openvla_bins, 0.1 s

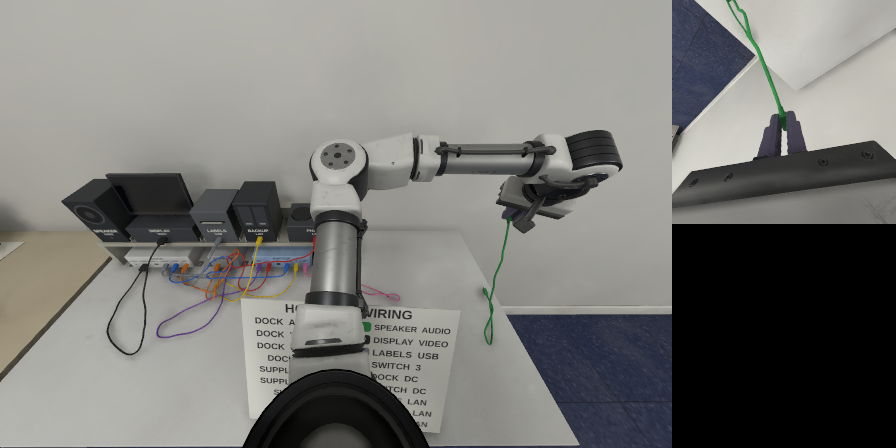R 420 -22 537, 24 33 91, -88 -32 35, 9. Base. Head 0 43. Camera 670, 0 -73 -68

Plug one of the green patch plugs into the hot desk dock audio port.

126 118 111 138 138 129 0 128 128 128 128 128
